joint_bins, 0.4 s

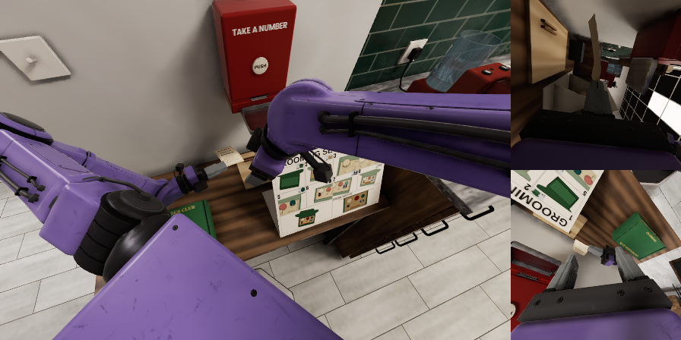R joints 151 -3 67 103 -17 -50 -12, 320 178 358, 9 36 -93, -97 -20 -17, 70. L joints 31 103 81 123 90 -72 99, 362 359 156, 91 -42 0, 0 0 100, 0. Torso joints 710. Base. Head 35 56. Camera 109 41 714, 46 32 -83, 57 -82 0

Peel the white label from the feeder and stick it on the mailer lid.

128 128 128 128 128 128 128 189 128 129 128 128 128 128 129 1 128 114 127 172 128 128
